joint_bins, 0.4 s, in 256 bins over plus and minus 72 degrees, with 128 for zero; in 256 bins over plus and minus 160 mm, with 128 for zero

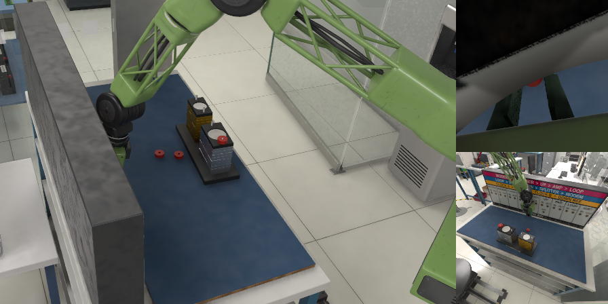R joints -14 62 88 18 22 -52, 966 249 16, 13 15 -98, 76 -65 0, 29. Torso joints 813. Base. Camera 181 993 973, 39 -68 -62, -83 -56 9

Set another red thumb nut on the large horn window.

128 128 128 128 128 128 0 128 128 128 128
